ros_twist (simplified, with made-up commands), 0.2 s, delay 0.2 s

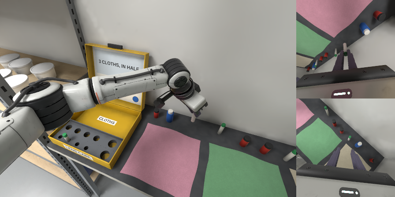R 345 -525 155, 40 12 -91, 28 -96 0, 44. L 557 -162 135, 30 -44 -85, 83 56 0, 14. Base. Head 3 41. Camera 154 4 550, 75 4 -66, 5 -100 0

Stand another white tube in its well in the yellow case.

right_twist: {linear: {x: 0.000, y: 0.000, z: 0.000}, angular: {x: 0.00, y: 0.00, z: 0.00}}
right_gripper: {position: 0.044}
left_twist: {linear: {x: -0.013, y: 0.169, z: 0.003}, angular: {x: -0.01, y: -0.03, z: 0.65}}
left_gripper: {position: 0.011}
cmd_vel: {linear: {x: 0.000, y: 0.000}, angular: {z: 0.00}}
head: {pan: 0.00, tilt: 0.00}
